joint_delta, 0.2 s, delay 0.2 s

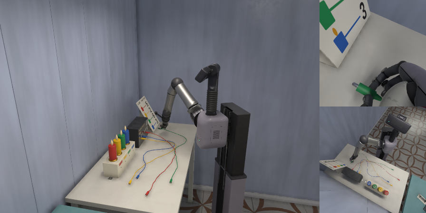R joints 155 32 -55 119 62 8 14, 266 -537 54, 48 0 -88, -57 -76 -31, 2, tips 15 28 90, 16 48 92, 6 38 53, -9 36 47. Torso joints 776. Base. Camera 625 1319 881, -18 -93 -31, -98 19 -1

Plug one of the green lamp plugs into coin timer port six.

R521554562474431529476498t501505498i500495497m500500499r500499501 B500500500
